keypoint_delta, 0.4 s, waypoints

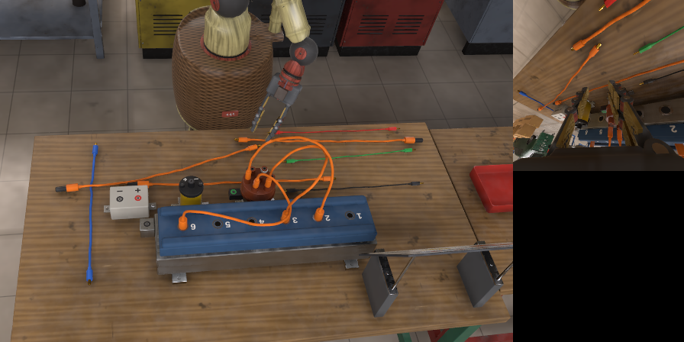R 165 1301 1194, -32 88 -34, 90 18 -40, 42. Base. Camera 2262, 9 78 62, 99 -11 0

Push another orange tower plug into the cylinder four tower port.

R476523521523520568477503512 B500500500
